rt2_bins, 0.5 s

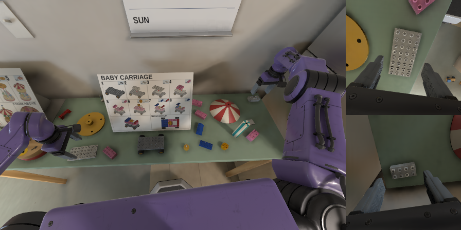R 578 -585 82, 0 0 -100, 3 100 0, 77. L 360 402 75, 0 -1 -100, -100 -2 0, 76. Base. Camera 120 -9 618, 55 -7 -83, -12 -99 0

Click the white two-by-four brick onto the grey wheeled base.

0 130 127 102 130 128 126 47 128 128 128 128 128 128 50 128 128 128
